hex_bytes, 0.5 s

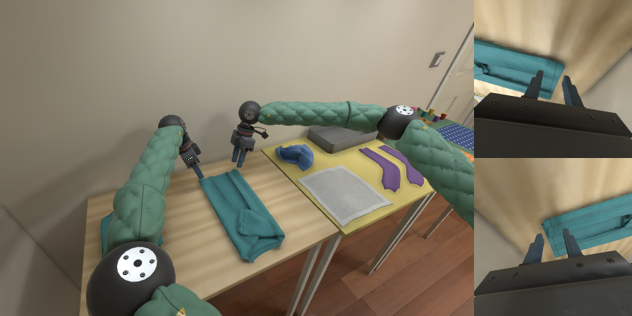R 4 561 726, -23 94 -23, 43 -11 -90, 38. L -144 559 655, 32 95 3, -43 12 89, 39. Base. Camera 1464, 0 60 80, 100 -1 0

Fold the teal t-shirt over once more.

7FB8038197F2801804A667E081982980B8037FCA64800800800
